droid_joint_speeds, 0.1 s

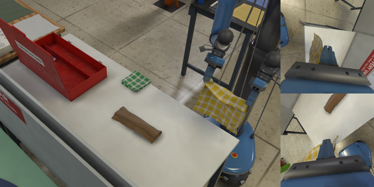R joints -32 -7 140 -14 -103 -123, 412 -72 288, 53 6 -85, -44 -84 -33, 2. L joints -14 -12 145 -8 -101 -80, 412 166 289, 53 1 -85, 85 1 53, 3. Torso joints 827. Base. Camera 1457 400 1305, -52 -46 -72, -68 74 3

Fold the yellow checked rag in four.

[-0.04, -0.02, 0.02, 0.00, -0.06, 0.05, 0.97, -0.02, -0.11, 0.04, 0.00, 0.06, 0.02, 0.97, 0.000, 0.000, 0.000, 0.00]
